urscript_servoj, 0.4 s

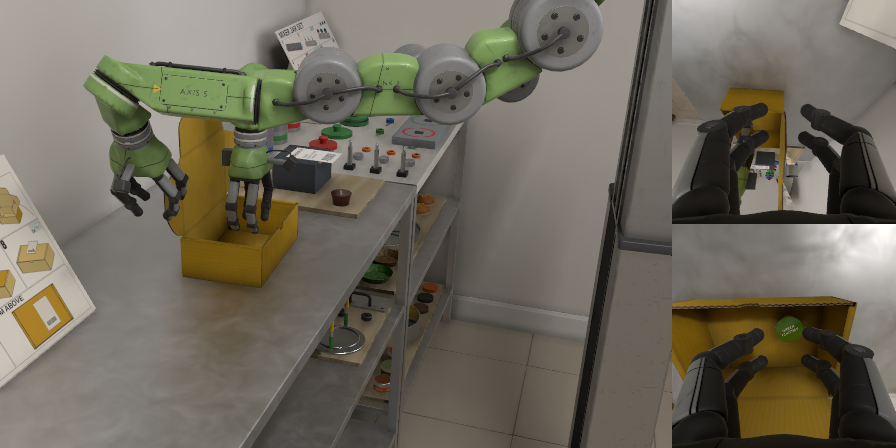R joints -25 28 49 16 37 -113 -28, 592 38 99, 1 0 -100, 1 100 0, 42, tips 18 -29 146, 18 29 147, -18 28 147, -18 -28 147. L joints 12 58 17 19 68 -122 -145, 695 222 189, 1 -44 -90, 100 3 0, 36, tips 18 26 147, 18 -26 147, -18 -26 147, -18 26 147. Torso joints 758. Base. Camera 111 1438 720, 20 -90 -39, -97 -23 3
servoj([-0.4343, 0.4850, 0.8615, 0.2738, 0.6379, -1.9641, -0.4848]) # right
rq_move(170) # right
set_thumb([0.018, -0.029, 0.146]) # right
set_index([0.018, 0.029, 0.147]) # right
set_middle([-0.018, 0.028, 0.147]) # right
set_ring([-0.018, -0.028, 0.147]) # right
servoj([0.2163, 1.0202, 0.2958, 0.3357, 1.1904, -2.1341, -2.5364]) # left
rq_move(183) # left
set_thumb([0.018, 0.026, 0.147]) # left
set_index([0.018, -0.026, 0.147]) # left
set_middle([-0.018, -0.026, 0.147]) # left
set_ring([-0.018, 0.026, 0.147]) # left
set_torso([0.758])
set_base([0.000, 0.000, 0.0000])

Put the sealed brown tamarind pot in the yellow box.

servoj([-0.3022, 0.1177, 1.1858, 0.4443, 0.7303, -2.1357, -0.5229]) # right
rq_move(171) # right
set_thumb([0.018, -0.029, 0.147]) # right
set_middle([-0.018, 0.029, 0.147]) # right
set_ring([-0.018, -0.030, 0.147]) # right
servoj([0.2168, 1.0225, 0.2861, 0.3379, 1.1858, -2.1263, -2.5435]) # left
set_torso([0.761])
